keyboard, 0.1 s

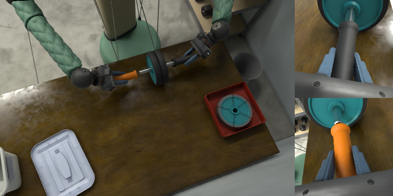R -91 956 414, 78 57 26, 32 0 -95, 33. L 210 964 514, -69 56 -45, -30 34 89, 33. Base. Camera 1039, 2 95 31, 100 -2 0

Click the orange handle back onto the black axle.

R> d2 w1 x32 L> x10
